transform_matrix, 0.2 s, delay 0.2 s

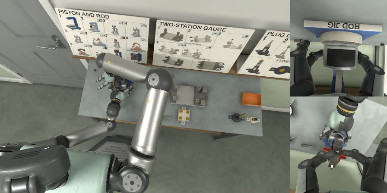R 535 -54 220, 1 1 -100, -34 94 1, 14, tips 0 -17 129, 23 100 131, 0 15 131, -23 102 130. L 568 -60 55, 87 -2 -50, 2 100 1, 77, tips 0 52 145, 23 -78 145, 0 -43 144, -23 -77 145. Base. Camera 160 -266 1307, 27 3 -96, 11 -99 0
right matrix: -0.940 -0.342 0.005 0.535 -0.342 0.940 0.010 -0.054 -0.008 0.008 -1.000 0.220; gripper: 0.014; thumb: 0.000 -0.017 0.129; index: 0.023 0.100 0.131; middle: 0.000 0.015 0.131; ring: -0.023 0.102 0.130
left matrix: -0.495 0.024 0.869 0.568 0.019 1.000 -0.017 -0.060 -0.869 0.008 -0.495 0.055; gripper: 0.077; thumb: 0.000 0.052 0.145; index: 0.023 -0.078 0.145; middle: 0.000 -0.043 0.144; ring: -0.023 -0.077 0.145
base: 0.000 0.000 0.000

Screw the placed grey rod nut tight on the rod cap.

right matrix: -0.392 -0.920 0.007 0.534 -0.920 0.392 0.009 -0.056 -0.011 -0.003 -1.000 0.220; thumb: 0.000 -0.016 0.129; index: 0.023 0.102 0.129; middle: 0.000 0.014 0.131; ring: -0.023 0.103 0.129
left matrix: -0.496 0.024 0.868 0.567 0.019 1.000 -0.017 -0.060 -0.868 0.008 -0.496 0.056; gripper: 0.062; thumb: 0.000 0.037 0.144; middle: 0.000 -0.022 0.141
